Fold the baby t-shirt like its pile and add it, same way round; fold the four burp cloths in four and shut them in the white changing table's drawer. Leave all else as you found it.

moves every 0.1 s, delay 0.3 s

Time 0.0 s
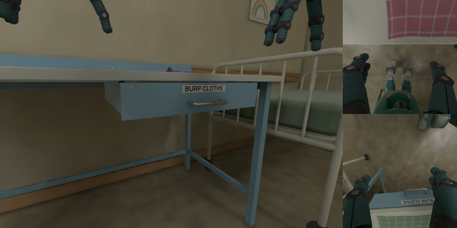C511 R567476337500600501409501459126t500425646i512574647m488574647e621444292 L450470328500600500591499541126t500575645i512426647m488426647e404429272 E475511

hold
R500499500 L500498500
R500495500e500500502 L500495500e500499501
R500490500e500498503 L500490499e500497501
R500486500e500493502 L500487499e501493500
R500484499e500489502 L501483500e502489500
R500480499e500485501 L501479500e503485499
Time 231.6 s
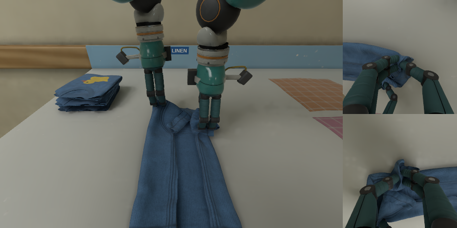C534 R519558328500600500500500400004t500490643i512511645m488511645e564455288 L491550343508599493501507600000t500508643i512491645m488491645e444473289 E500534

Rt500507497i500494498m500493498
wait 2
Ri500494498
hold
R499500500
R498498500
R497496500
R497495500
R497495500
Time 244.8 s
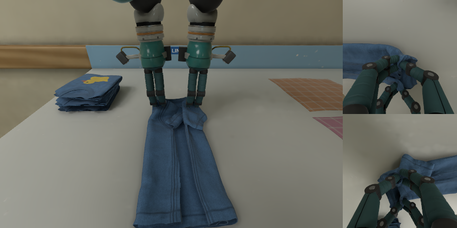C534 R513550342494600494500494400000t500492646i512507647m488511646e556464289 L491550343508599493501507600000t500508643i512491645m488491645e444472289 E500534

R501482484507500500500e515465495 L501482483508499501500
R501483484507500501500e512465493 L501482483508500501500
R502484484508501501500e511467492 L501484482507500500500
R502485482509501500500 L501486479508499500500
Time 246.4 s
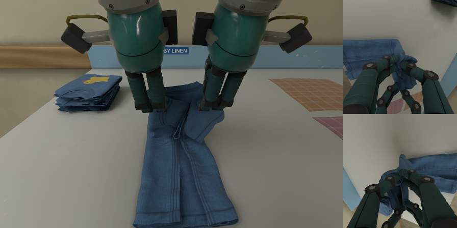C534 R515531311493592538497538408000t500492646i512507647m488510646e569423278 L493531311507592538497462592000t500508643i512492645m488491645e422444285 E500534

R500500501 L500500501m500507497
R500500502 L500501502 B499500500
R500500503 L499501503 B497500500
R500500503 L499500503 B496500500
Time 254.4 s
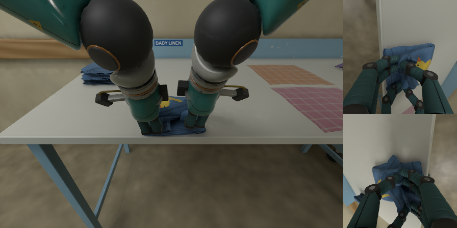C534 R511555331493585552496552415000t500492646i512507647m488510646e563449288 L489555327506585552496448585000t500508643i512492645m488491646e424464288 E500534

R500498500t500496499i500504499m500501500 L500498500t500509502m500493501
R500498500t500488500i500512501m500510501 L500498500t500511501i500490501m500491501
R500497500 L500497500t500506500i500494500
R500494499 L500493499i500496500
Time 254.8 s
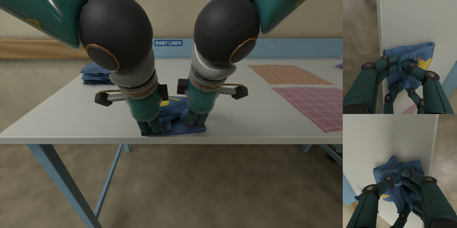C534 R511554332493585552496552415006t500489645i512511646m488512646e563448288 L489555327506585552496448585010t500514645i512487646m488487646e424464288 E500534

R500490497 L500490497
R500487496i500501500m500501500 L499488496
R500487496t500504500i500496500m500496500e499487497 L499487497t500496500i500504500m500504500
R501488496498500500500t500505499i500495499m500495499 L499487500498500500500t500498500i500501500m500503500
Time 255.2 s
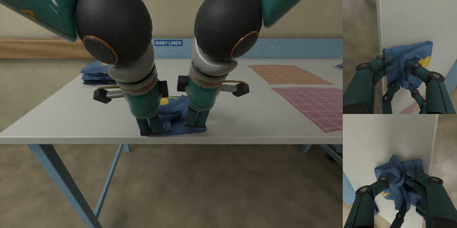C534 R511552331493585552496552415024t500479645i512520647m488520647e563447287 L490552326506585552496448585024t500521645i512480646m488480647e424463288 E500534

R501489495496500500500t500512496i500490497m500490497 L499488501496501500500t500494498i500505499m500506498e498486498
R502489495495500500500t500518492i500485494m500485494 L498489502496501500500t500499500i500501500m500502499e498486498
R503489495496500500500t500514495i500488496m500489496 L496489503496500500500t500495499i500504499m500504499
R503491494495500500500t500492504i500506503m500506503 L496490503495500500500t500500501i500501501m500499501
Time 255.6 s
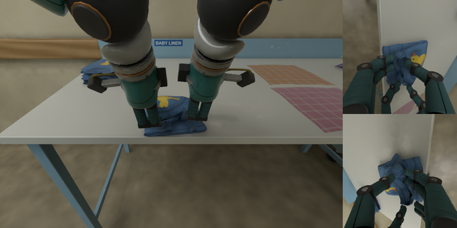C534 R511547329493586551496551414017t500483645i512517646m488516646e564442286 L489547325506586550496450586020t500519645i512482646m488483647e422459287 E500534

R502491495496500500500i500510504m500510504 L497490503496500500500t500498500i500502500m500502500
R501494497 L498494502t500502501i500499501m500499501
R500499499499500500500 L499499500499500500500
R500500500 L500500500
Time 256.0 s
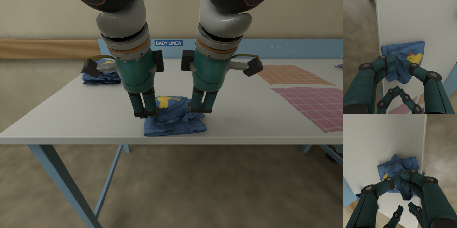C534 R512542327493589545496545411003t500490643i512510645m488510645e565437284 L488542326507589545497455589014t500516645i512485646m488485646e421454286 E500534

Lm500499500
R500500500 L500500500
R500500502498500500500t500493500i500507500m500507500 L500500500498500500500t500507500i500494500m500493500
R499499506492500500500t500485500i500515500m500515500 L500499500492501500500t500515500i500485500m500485500
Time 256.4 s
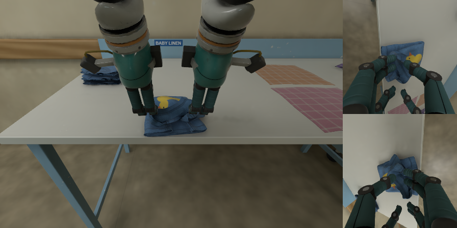C534 R512542326493590544496543410015t500483645i512516646m488516646e566435284 L487542327507590543497457590015t500517645i512484647m488485647e420453286 E500534

R498498509487499500500t500479500i500521500m500521500 L501497501487501500500t500521500i500479500m500479500
R496497511485498500500 L502497502486501500500
R496497512485498501500 L502497501485501500500
R496497512485499501500 L502497501485501500500
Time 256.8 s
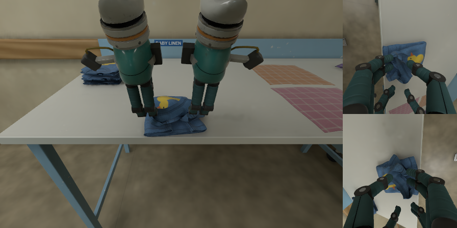C534 R512541328493593537496537407035t500473646i512525647m488525646e566435284 L487541326507593536497464593035t500527646i512475647m488475647e420452286 E500534

R496497511485499501500 L501497501486501499500
R496498510485498500500 L501497501486502499500
R497498509486498500500 L501498501485502500500
R498498506486498501500 L501499502486501500500
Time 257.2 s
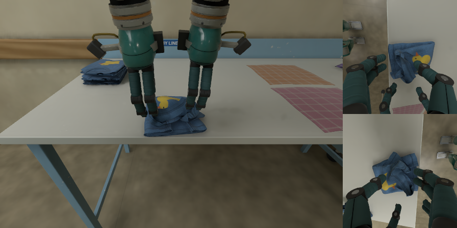C534 R511540333492599515498515401059t500461646i512537646m488538646e567442286 L488540327508599515499485599060t500539645i512462647m488462647e422453286 E500534

R499501504488499501500 L501501501488501500500
R499507502 L500507500
R499513500498500500500 L500513500498500500500
R500518500 L500519500
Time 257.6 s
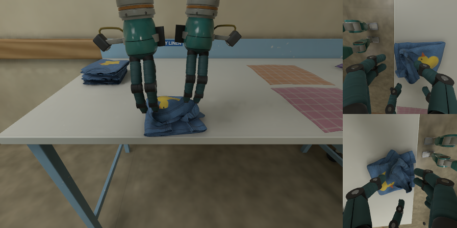C534 R510539336491599493500493400060t500461646i512538646m488538646e563452288 L488539327509599494501506600060t500539645i512462647m488462647e426458288 E500534

R500520500 L500522500
R501518500 L500519500
R500513500 L500513499
R500507496 L500506497
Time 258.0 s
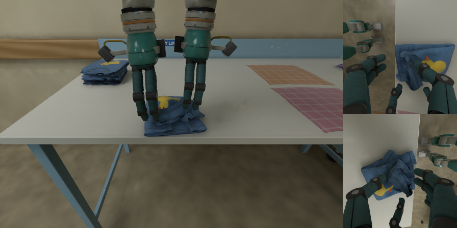C534 R509545336491599489500489401060t500461646i512538646m488538646e560459289 L489546326509599489501511599060t500539645i512462647m488462647e429463288 E500534

R500502491 L500503494
R501500487 L500501491
R501501484 L500501488
R500501484 L500500488
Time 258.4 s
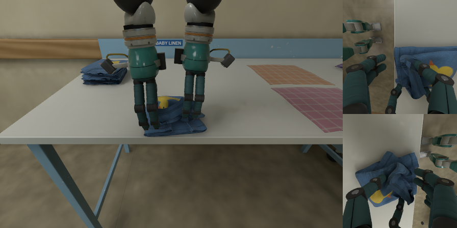C534 R510550335491599490500490401060t500461646i512538646m488538646e560462289 L489550326509599490501510599060t500539645i512462647m488462647e429466288 E500534

R500501484 L499500488
R500501484 L500501489
R500502485e503490499 L500502490
R501503486e502491499 L500503490
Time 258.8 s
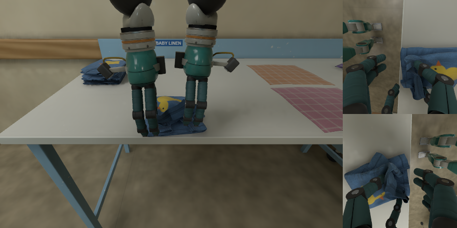C534 R509550328491599490500490401060t500461646i512538646m488538646e564459289 L489551321509599490501510599060t500539645i512462647m488462647e427465288 E500534

R500503486e504494499 L500503490
R500503486 L500503490e498496499
R500502489 L500502492
R500501495
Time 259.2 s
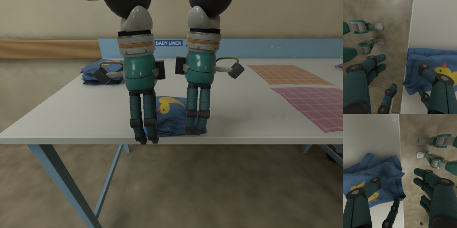C534 R510551321491599490501490401060t500461646i512538646m488538646e566455288 L489552316509599490501510599060t500539645i512462647m488462647e425464288 E500534

L500501499
hold
hold
hold
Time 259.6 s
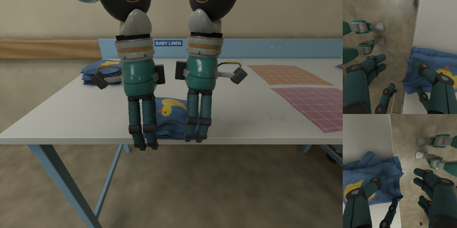C534 R509552318491599490501490401060t500461646i512538646m488538646e567453288 L489553313509599490501510599060t500539645i512462647m488462647e424463287 E500534

hold
R500499500
hold
Rt500501500
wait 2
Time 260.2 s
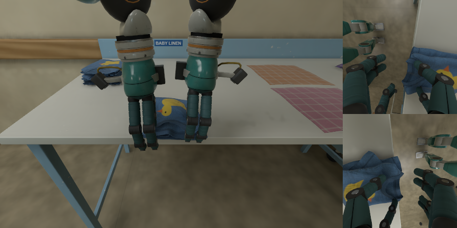C534 R510552318491599490501490401060t500461646i512538646m488538646e567453288 L489553313509599490501510599060t500539645i512462647m488462647e424463287 E500534

hold
R500503500 L500503501
R500506500 L500506502
R500509500t500499500 L500508502
R500508500 L500508502
R500506500 L500507502
R500505499 L500505502
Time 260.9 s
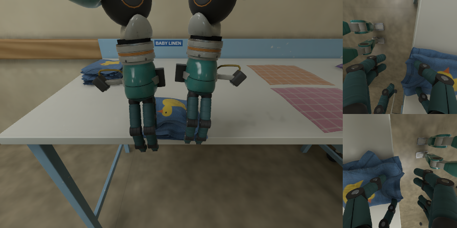C534 R509554318491599490501490401060t500461646i512538646m488538646e567454288 L489554314509599490501510599060t500539645i512462647m488462647e425464288 E500534

hold
R500502500 L500500501
R500495502 L500494505
R500488505 L500487509
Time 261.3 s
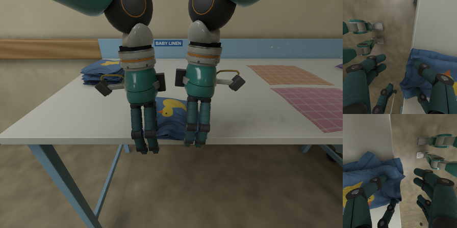C534 R509556318491599490500490400060t500461645i512538646m488538646e566456288 L489557315509599490501510599059t500538645i512462647m488462647e425466288 E500534

R500485507 L500484512
R500487509 L500487514
R500493513t500501500 L500493518
R499498516 L500498522
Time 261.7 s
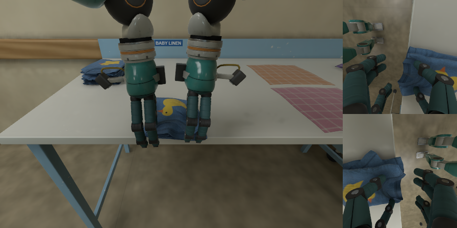C534 R510552319491599490501490401060t500460645i512538646m488538646e566455288 L489553317509599490501510599060t500539645i512462647m488462647e426465288 E500534

R499501516 L500501522
R500502514 L500503518
R500506508 L500507510
R500511502 L500511503
